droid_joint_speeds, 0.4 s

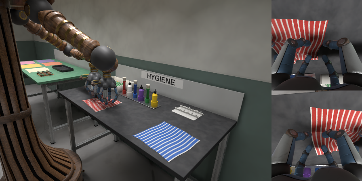R joints 78 66 -122 127 52 -82 17, 438 -299 53, 0 1 -100, 75 66 0, 56, tips 0 -38 179, 38 0 179, 0 38 179, -38 0 179. L joints 16 55 -101 107 53 -91 45, 450 -114 54, 0 0 -100, -66 75 0, 65, tips 0 42 179, 42 0 179, 0 -42 179, -42 0 179. Torso joints 463. Base. Camera -206 -1243 529, 66 67 -33, 72 -70 2

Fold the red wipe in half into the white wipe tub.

[0.00, 0.00, 0.00, 0.00, 0.00, 0.00, 0.00, 0.71, 0.000, 0.000, 0.000, 0.000, 0.000, 0.000, 0.000, 0.000, 0.000, 0.000, 0.000, 0.000, 0.01, 0.00, 0.00, 0.01, 0.00, 0.00, 0.00, 0.67, 0.000, 0.000, 0.000, 0.000, 0.000, 0.000, 0.000, 0.000, 0.000, 0.000, 0.000, 0.000, 0.000, 0.000, 0.000, 0.000]
